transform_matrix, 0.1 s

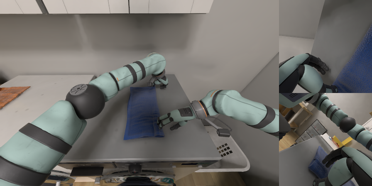R 431 -109 126, 0 36 -93, -2 93 36, 40, tips 12 13 104, 18 66 105, 3 66 105. L 695 -112 126, 46 27 -85, -8 96 26, 38, tips 12 -14 104, 18 -65 105, 4 -65 105. Base. Head 0 24. Camera 246 -3 469, 75 0 -66, 0 -100 0
right matrix: -1.000 -0.016 -0.003 0.431 -0.015 0.933 0.360 -0.109 -0.003 0.360 -0.933 0.126; gripper: 0.040; thumb: 0.012 0.013 0.104; index: 0.018 0.066 0.105; middle: 0.003 0.066 0.105
left matrix: -0.884 -0.079 0.460 0.695 0.054 0.962 0.268 -0.112 -0.464 0.262 -0.846 0.126; gripper: 0.038; thumb: 0.012 -0.014 0.104; index: 0.018 -0.065 0.105; middle: 0.004 -0.065 0.105
base: 0.000 0.000 0.000
head: 0.000 0.418

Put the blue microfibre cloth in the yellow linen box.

right matrix: -1.000 -0.015 -0.003 0.438 -0.015 0.967 0.254 -0.110 -0.001 0.254 -0.967 0.149; gripper: 0.045; thumb: 0.012 0.011 0.104; index: 0.018 0.068 0.105; middle: 0.003 0.067 0.105
left matrix: -0.889 -0.077 0.451 0.689 0.012 0.981 0.191 -0.103 -0.457 0.175 -0.872 0.149; gripper: 0.043; thumb: 0.012 -0.012 0.104; index: 0.018 -0.067 0.105; middle: 0.004 -0.067 0.105
